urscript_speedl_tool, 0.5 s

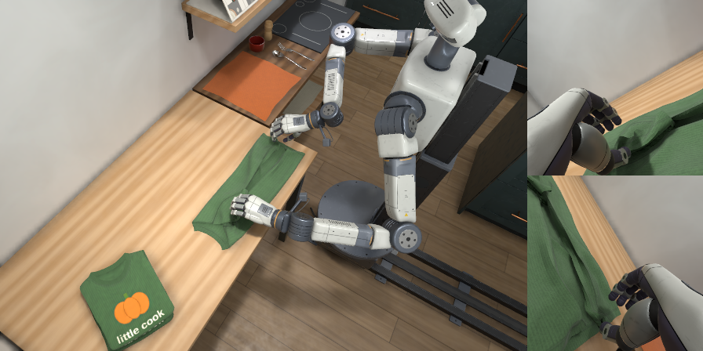R 135 1071 896, -37 91 16, -92 -35 -15, 32, tips 15 23 124, 21 70 126, 4 70 125, -12 70 122, -28 72 109. L 1 1058 586, -54 77 33, 72 63 -28, 33, tips 15 -23 125, 21 -71 125, 4 -70 125, -13 -71 122, -28 -72 109. Base. Camera 1917, 6 83 56, 100 -7 0

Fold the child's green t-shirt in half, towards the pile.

speedl(in_tool([-0.018, 0.035, -0.058, 0.30, 0.19, -0.32]), a=5) # right
rq_move(171) # right
set_thumb([0.000, 0.000, 0.000]) # right
set_index([0.000, 0.000, 0.000]) # right
set_middle([0.000, 0.000, 0.000]) # right
set_ring([0.000, 0.000, 0.000]) # right
set_little([0.000, 0.000, 0.000]) # right
speedl(in_tool([-0.006, -0.041, -0.046, -0.58, -0.08, -0.03]), a=5) # left
rq_move(172) # left
set_thumb([0.000, 0.000, 0.000]) # left
set_index([0.000, 0.000, 0.000]) # left
set_middle([0.000, 0.000, 0.000]) # left
set_ring([0.000, 0.000, 0.000]) # left
set_little([0.000, 0.000, 0.000]) # left
set_base([0.000, 0.000, 0.000])
